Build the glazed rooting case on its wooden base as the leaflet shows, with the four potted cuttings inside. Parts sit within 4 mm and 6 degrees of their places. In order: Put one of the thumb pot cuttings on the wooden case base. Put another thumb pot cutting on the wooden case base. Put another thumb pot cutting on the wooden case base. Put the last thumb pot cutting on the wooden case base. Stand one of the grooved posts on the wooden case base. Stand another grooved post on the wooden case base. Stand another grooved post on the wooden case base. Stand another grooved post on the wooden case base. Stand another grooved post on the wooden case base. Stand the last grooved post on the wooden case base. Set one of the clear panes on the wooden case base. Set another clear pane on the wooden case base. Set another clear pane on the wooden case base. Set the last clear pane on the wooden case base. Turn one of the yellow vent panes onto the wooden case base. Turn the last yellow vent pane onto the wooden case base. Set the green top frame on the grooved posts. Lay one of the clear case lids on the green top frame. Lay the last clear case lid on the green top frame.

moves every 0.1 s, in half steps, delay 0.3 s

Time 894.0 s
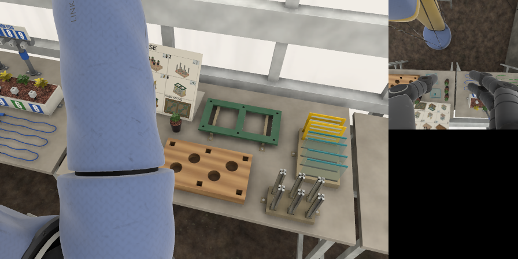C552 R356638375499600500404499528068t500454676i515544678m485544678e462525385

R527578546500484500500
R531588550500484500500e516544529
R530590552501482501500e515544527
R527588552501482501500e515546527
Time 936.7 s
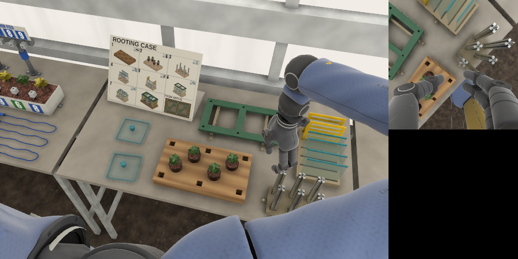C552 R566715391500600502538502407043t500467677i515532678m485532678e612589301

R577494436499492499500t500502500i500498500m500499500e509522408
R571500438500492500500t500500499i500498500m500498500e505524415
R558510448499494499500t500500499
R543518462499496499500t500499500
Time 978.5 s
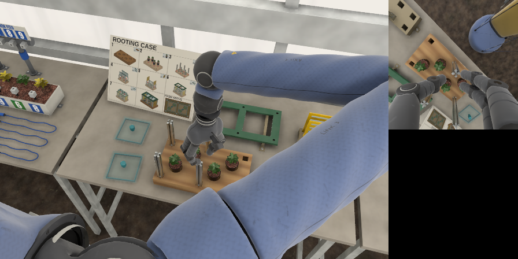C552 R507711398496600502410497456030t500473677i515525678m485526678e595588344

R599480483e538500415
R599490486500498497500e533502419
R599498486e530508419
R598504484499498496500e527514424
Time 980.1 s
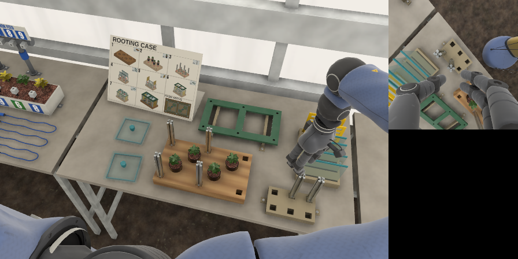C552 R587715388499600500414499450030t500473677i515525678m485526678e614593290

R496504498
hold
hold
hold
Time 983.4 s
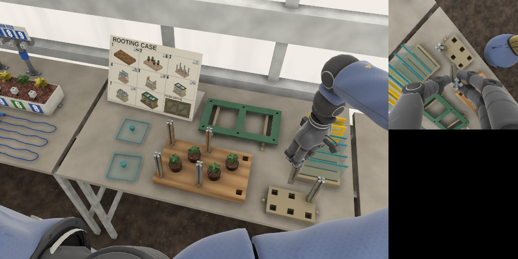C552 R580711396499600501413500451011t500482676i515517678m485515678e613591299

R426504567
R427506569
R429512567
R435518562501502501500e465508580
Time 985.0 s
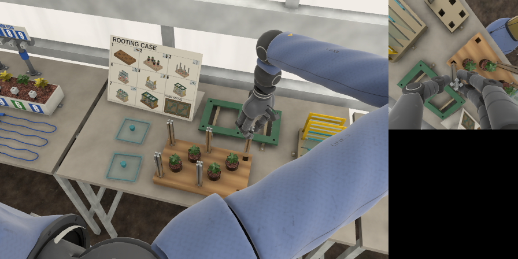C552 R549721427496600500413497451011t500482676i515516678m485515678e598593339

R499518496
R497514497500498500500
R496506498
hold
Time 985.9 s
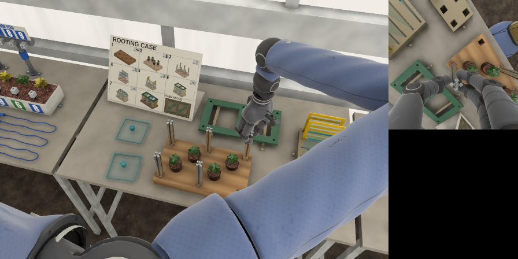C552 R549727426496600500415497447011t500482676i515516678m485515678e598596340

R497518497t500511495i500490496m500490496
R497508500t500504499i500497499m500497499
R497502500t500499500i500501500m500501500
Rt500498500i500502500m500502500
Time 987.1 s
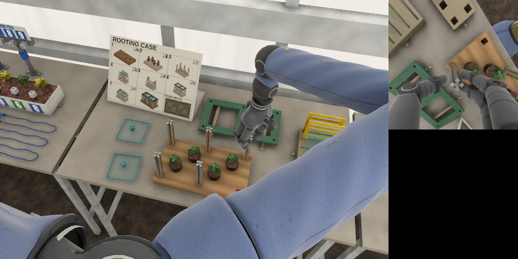C552 R549733427496600500415497447029t500474676i515525678m485525678e597599341

R499410499499500499500
R510402488e508454476
R528410474e518458455
R551432455e527472436
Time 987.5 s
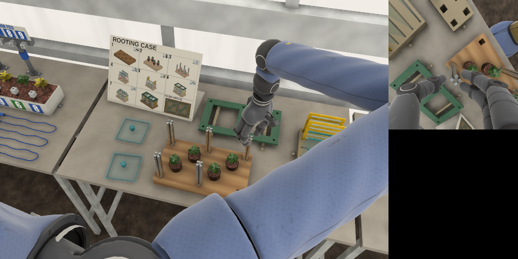C552 R549723427497600500415497447030t500473676i515526678m485526678e598593339

R571460441499502499500e533488422
R580482433e533502419
R581494431500502497500e533512413
R581502431e528514419
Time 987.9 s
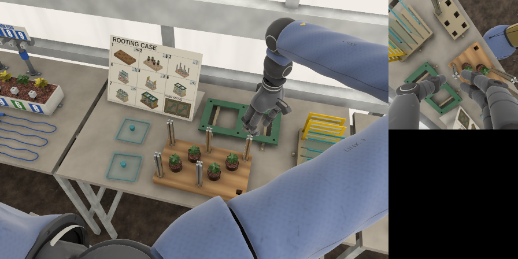C552 R557707420497600500415497447030t500473676i515526678m485526678e604586325

R580508430500502497500e526516414
R578510431e522520419
R578512431500502497500e518520423
R578514434
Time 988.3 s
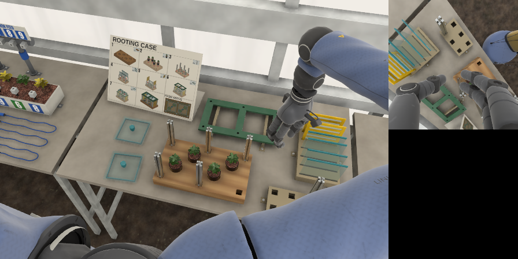C552 R576707405498600500415499448030t500473676i515526678m485526678e611588306

R577518436500502497500
R565528444
R546534459
R526532475
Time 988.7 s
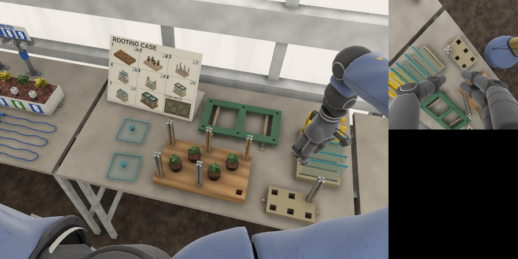C552 R594710391499600501414500449030t500473676i515526678m485526678e615593288

R509526489
R500514497
hold
R496498498
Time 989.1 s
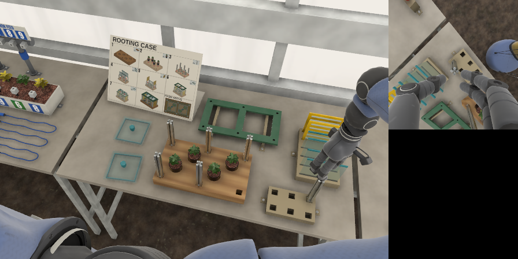C552 R603718384500600500414500449030t500473676i515526678m485526678e615596282

hold
hold
R499508499
R497530500e500506514
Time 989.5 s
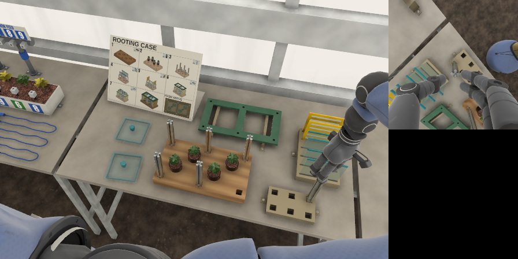C552 R603719383500600500414500450030t500473676i515526678m485526678e616597282

R497548500501498499500e498508521
R496556498i500499500m500499500e500518514
R496548496t500504500i500495500m500494500e500526511
R497532497e500524508
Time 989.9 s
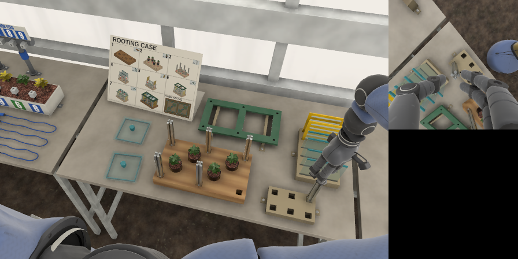C552 R603724384500600500414500449030t500473676i515526678m485526678e615597285

R499514499t500504500i500495500m500494500e500510506
R497504497t500504500i500495500m500494500e500506500
Rt500504500i500495500m500494500
Rt500504500i500495500m500494500
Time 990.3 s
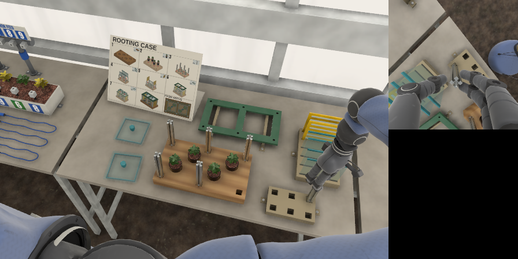C552 R603734384500600501414501449023t500476676i515522678m485521678e615601287

Rt500504500i500495500m500494500
Rt500503499i500497499m500497499
Rt500509496i500493497m500493497
R497482497t500515493i500489495m500489494
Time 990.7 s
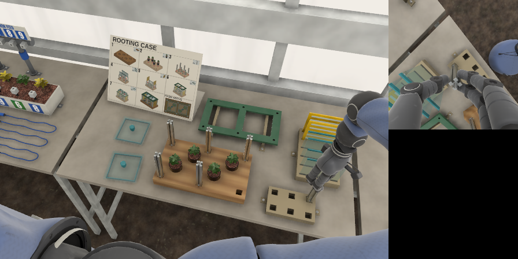C552 R603734384500600501414501449015t500479677i515517679m485515679e615601286

R497460497t500516493i500488495m500488495
R493432501t500516494i500487495m500488495
R484410501
R460408505499500501500
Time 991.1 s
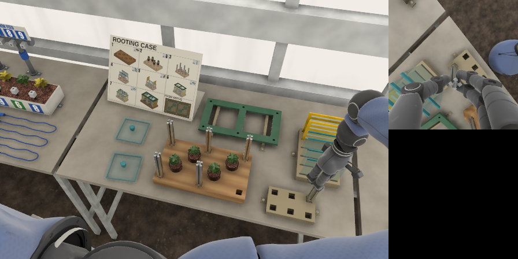C552 R603731384500600501414501449011t500481676i515516678m485513678e615600285

R430426508e498476513
R406452512e496478531
R394474513e495484544
R388490513497500503500e494492549
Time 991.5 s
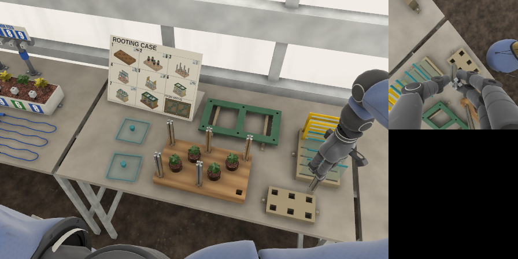C552 R596713384500600501414501449011t500482676i515516678m485513678e615596283

R387498511e493498554
R387504511498502504500e490496559
R387506511e488496563
R389508511e487500565
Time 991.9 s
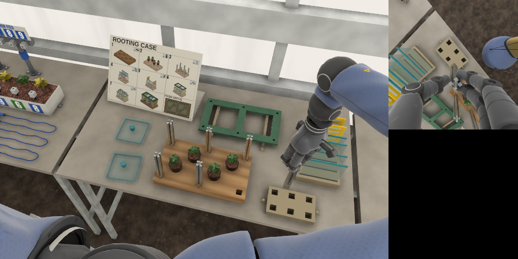C552 R573711387500600500414500449011t500482676i515516678m485513678e614593293

R392514511500500503500e484504567
R409522509e484510562
R429528507500500503500e487514548
R455530504e492516530
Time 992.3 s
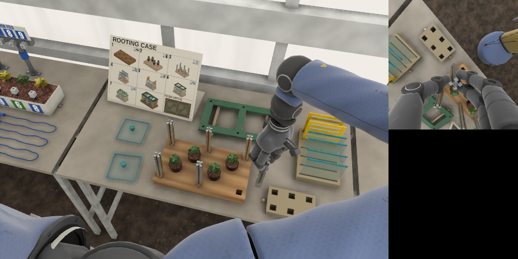C552 R549714390499600500414499450011t500482676i515516678m485513678e610592309

R479526498500500503500
R493514498
R497504497
hold
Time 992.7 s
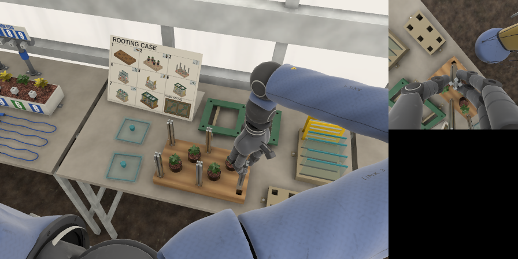C552 R539720391497600499414497450011t500482676i515516678m485513678e608594318

hold
hold
R497502497500496497500
R497510494500492494500
R497514494500490494500
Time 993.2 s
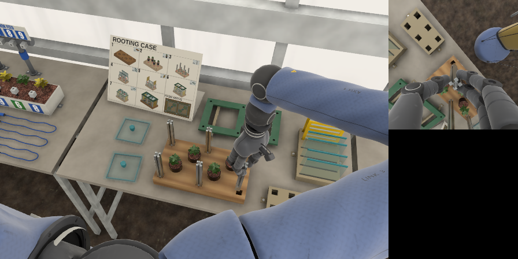C552 R539721391497600500414497450011t500482676i515516678m485513678e608595318

R497516497499492496500
R497516497
R497516497
R497508497
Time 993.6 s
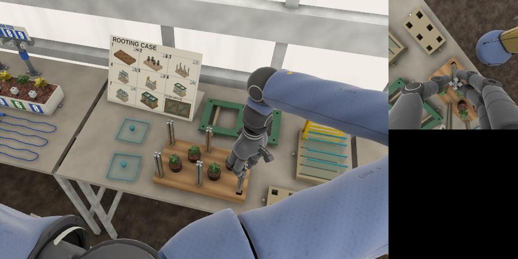C552 R539724390500600499416500445011t500482676i515516678m485513678e607596320

hold
R497496500
hold
R497500500
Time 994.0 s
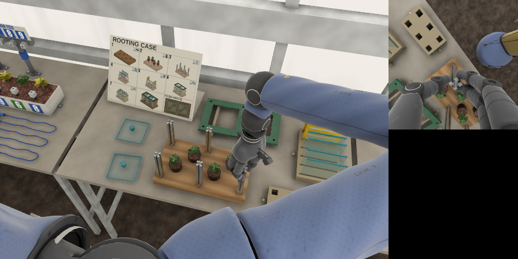C552 R539727390500600499417500444011t500482676i515516678m485513678e607597321

R496512498
R497522497
R497522497
R497518500t500512495i500490496m500492497e498506504
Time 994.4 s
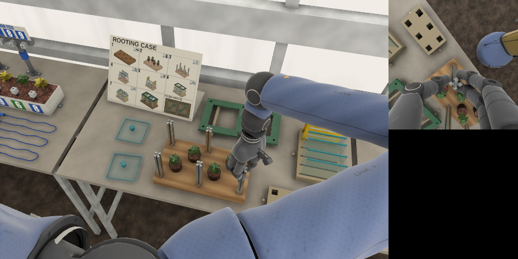C552 R539729390500600499417500444011t500482676i515516678m485513678e606598322

R496510498t500504499i500497499m500497499
Rt500499500i500501500m500501500
R497498497t500498500i500502500m500502500
Rt500497500i500503500m500503500
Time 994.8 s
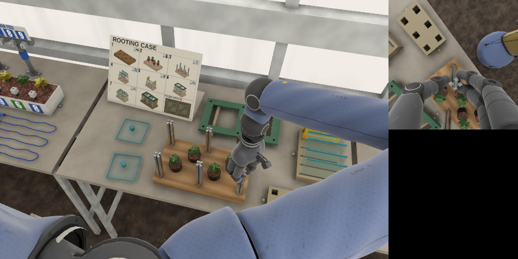C552 R539733390500600499417500444011t500481676i515516678m485514678e606600323

Rt500496500i500504500m500504500
Rt500492500i500508500m500511500
Rt500495500i500506500m500509500
hold
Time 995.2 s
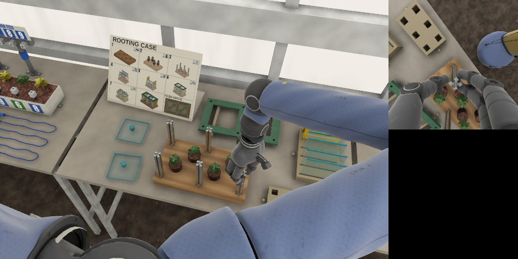C552 R539733390500600499417500444018t500478676i515520678m485517678e606600323

R497484500
R497464500
R499438499
R497414497
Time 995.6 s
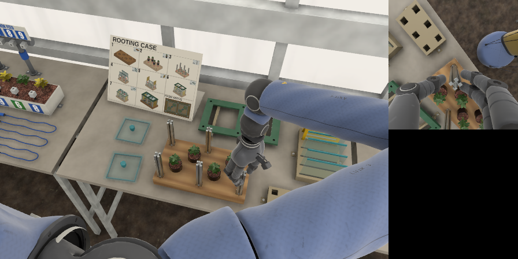C552 R539732390500600499417500444030t500473676i515525678m485525678e606599323

R510408502500496500500e505458473
R532416505499490499500
R559440510500482500500
R585468514500476500500i500499500m500499500
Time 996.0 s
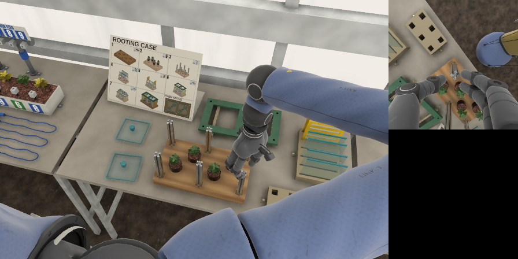C552 R540716390500600499417500444030t500473676i515526678m485526678e607592318

R600488515500474500500t500504500i500495500m500495500
R601502517500472500500e511504459
R600510515501472499500t500504500i500495500m500495500e506502469
R597516515501472499500t500504500i500495500m500495500
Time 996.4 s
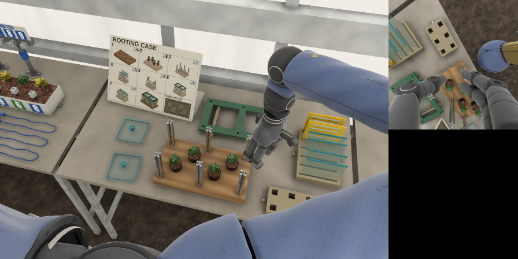C552 R557708393500600499428500431029t500473676i515524678m485525678e611590307

R597518515501472499500t500504500
R599520514501472499500t500502499i500498499m500498499
R599522514503472497500t500507498i500494498m500494498
R597526512503472497500t500502499i500498499m500498499e501510499
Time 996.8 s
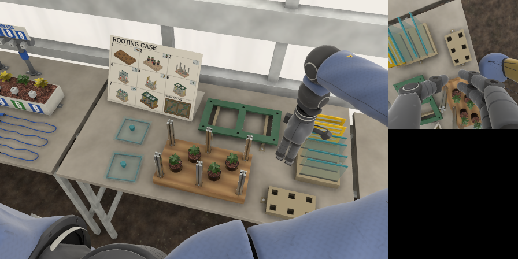C552 R579712397499600499444499417017t500479676i515518678m485519678e612591302

R593528514503474497500t500507498i500494498m500494498e498506510
R589530515501476499500t500510496i500492497m500492497
R573534513501480499500t500500501i500500501m500500501
R554536507503484497500t500494503i500506502m500505502
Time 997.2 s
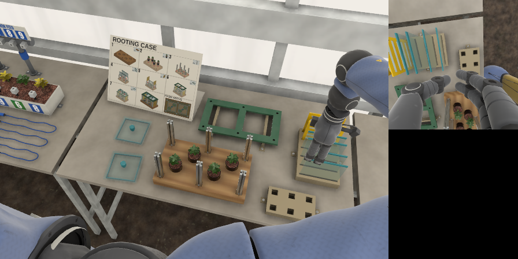C552 R601718401499600500462500407009t500483675i515515677m485515677e612592301

R530534502503490497500m500507503
R511526497
R499514499
R496504498
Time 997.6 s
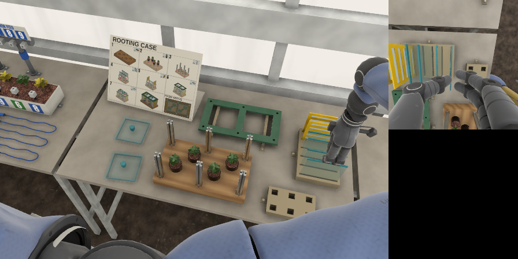C552 R614726403499600501474500404011t500482676i515516677m485515677e612595303

hold
hold
R500512503
R501528507500498500500e497534520
